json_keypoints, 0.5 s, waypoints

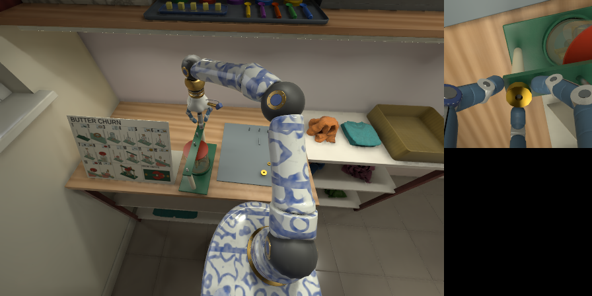R 537 290 194, 0 0 -100, -71 71 0, 36, tips 0 -26 146, 22 13 146, -23 13 146. Base. Camera 12 156 737, 58 4 -81, 7 -100 0
{"arm": {"points": [537.0, 289.4, 313.8, 556.5, 269.9, 193.8, 517.1, 309.4, 193.9], "thumb": [0.0, -26.0, 146.3], "index": [21.6, 12.6, 146.0], "middle": [-23.0, 13.3, 146.3]}, "base": [0.0, 0.0, 0.000]}

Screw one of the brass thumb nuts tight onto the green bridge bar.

{"arm": {"points": [536.7, 289.4, 313.6, 564.0, 297.4, 193.7, 510.4, 281.7, 193.4], "thumb": [0.0, -26.1, 146.3], "index": [21.0, 11.9, 145.8], "middle": [-22.2, 12.5, 146.2]}, "base": [0.0, -0.3, 0.000]}
